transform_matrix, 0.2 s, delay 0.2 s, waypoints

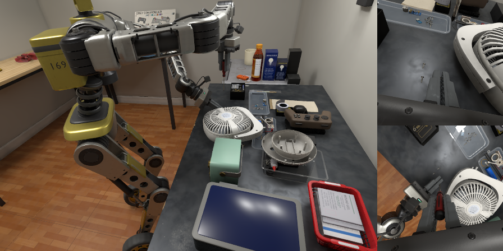R 503 -4 964, 0 0 -100, 59 -80 0, 14. L 488 -4 765, 71 -41 -57, -50 -87 0, 4. Base. Camera 184 -796 1271, 15 81 -57, 97 -24 -8
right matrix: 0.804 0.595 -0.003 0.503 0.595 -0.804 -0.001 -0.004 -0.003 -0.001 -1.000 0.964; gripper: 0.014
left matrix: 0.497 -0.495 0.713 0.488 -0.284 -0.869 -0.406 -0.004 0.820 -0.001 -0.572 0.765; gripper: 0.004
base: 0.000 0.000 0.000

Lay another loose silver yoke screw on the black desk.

right matrix: 0.986 0.165 -0.005 0.535 0.165 -0.986 -0.004 0.004 -0.006 0.003 -1.000 0.974; gripper: 0.001
left matrix: 0.719 -0.497 0.486 0.490 -0.413 -0.868 -0.276 -0.005 0.559 -0.002 -0.829 0.764; gripper: 0.000
